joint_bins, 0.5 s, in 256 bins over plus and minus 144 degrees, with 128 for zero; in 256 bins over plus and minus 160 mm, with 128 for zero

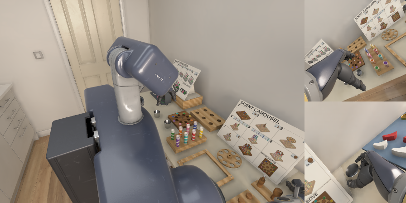R joints 4 35 7 44 40 -12 28, 751 -234 49, 70 57 -42, 63 -77 0, 47, tips 15 4 124, 15 89 125, 6 43 74, -10 41 66, -21 39 59. L joints -95 -66 142 122 77 -111 16, 352 368 325, 0 0 -100, -100 0 0, 96, tips 15 12 123, 21 -106 124, 4 -106 125, -13 -107 122, -28 -104 102. Torso joints 602. Base. Camera -43 -327 803, 34 79 -51, 91 -42 -4

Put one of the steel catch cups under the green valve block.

128 129 127 126 130 129 127 124 128 128 128 128 128 128 128 128 128 128 128 128 128 128 128 128 128 128 128 128 128 128 255 128 128 128 128 128 128 128 128 128 128 128 128 128 128 128 128 128 128 128
